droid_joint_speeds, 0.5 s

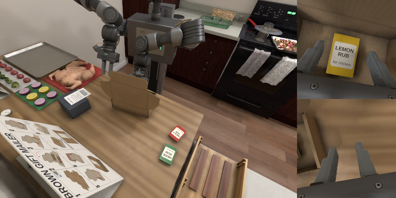R joints 133 17 -114 118 -68 10 12, 519 -134 144, 39 -3 -92, -6 -100 1, 30. L joints 118 6 -112 110 -71 -13 13, 569 54 68, 55 -1 -83, -1 -100 0, 72. Torso joints 607. Base. Camera 1103 276 642, -68 -18 -71, -31 95 6

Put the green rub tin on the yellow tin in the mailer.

[0.00, 0.01, 0.00, 0.00, 0.00, 0.00, 0.00, 0.73, 0.10, 0.55, -0.04, 0.14, 0.08, 0.09, -0.48, 0.20, 0.000, 0.000, 0.000, 0.000]
